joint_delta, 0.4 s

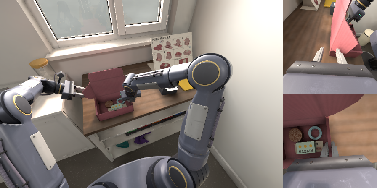R joints -12 28 12 104 -45 44 48, 500 -94 816, 34 2 -94, 5 -100 -1, 9. L joints -6 44 -29 68 54 86 -116, 582 153 880, 4 -82 -58, -100 -5 0, 42. Torso joints 344. Base. Head -18 47. Camera 49 -24 1358, 65 -21 -73, -31 -95 0

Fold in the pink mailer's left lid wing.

R495503498498497502507497 L443476511507496476561501 B500500500 E501500
